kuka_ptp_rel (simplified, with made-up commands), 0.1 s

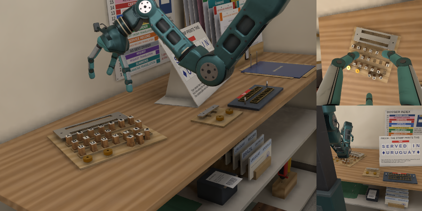R joints -7 30 105 31 -82 138, 617 128 217, 40 10 -91, -53 -79 -32, 114, tips 0 -38 159, 39 23 157, -98 56 135. Torso joints 664. Base. Camera -237 947 519, 59 -74 -34, -80 -60 -8

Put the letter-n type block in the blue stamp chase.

GRIP(99.3)
SET_thumb({thumb_x 0.0, thumb_y 2.6, thumb_z -0.8})
SET_index({index_x -5.0, index_y -2.9, index_z -1.4})
